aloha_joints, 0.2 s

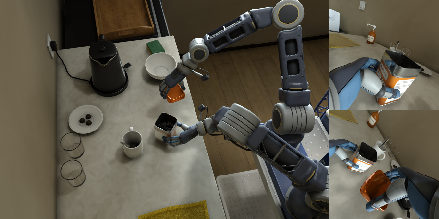R joints 98 44 72 117 -28 25 -33, 586 -385 142, -1 0 -100, 96 27 -1, 78, tips 13 -6 105, 18 83 105, 3 84 106, -11 83 102. L joints -34 59 32 113 53 -88 52, 626 -257 54, 74 -58 -35, -61 -79 0, 68, tips 13 0 104, 18 -81 105, 4 -81 105, -10 -80 102. Torso joints 578. Camera 769 358 1178, -11 -54 -84, -98 18 1
[-0.590, 1.035, 0.552, 1.969, 0.931, -1.543, 0.900, 0.84, 0.013, 0.000, 0.104, 0.018, -0.081, 0.105, 0.004, -0.081, 0.105, -0.010, -0.080, 0.102, 1.703, 0.766, 1.258, 2.034, -0.487, 0.439, -0.582, 0.96, 0.013, -0.006, 0.105, 0.018, 0.083, 0.105, 0.003, 0.084, 0.106, -0.011, 0.083, 0.102, 0.578]

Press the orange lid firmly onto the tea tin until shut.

[-0.590, 1.033, 0.553, 1.970, 0.932, -1.543, 0.899, 0.66, 0.013, -0.023, 0.103, 0.017, -0.068, 0.106, 0.003, -0.075, 0.105, -0.010, -0.077, 0.103, 1.673, 0.820, 1.347, 1.991, -0.511, 0.559, -0.631, 0.78, 0.013, 0.015, 0.107, 0.017, 0.070, 0.107, 0.003, 0.080, 0.106, -0.011, 0.080, 0.103, 0.577]
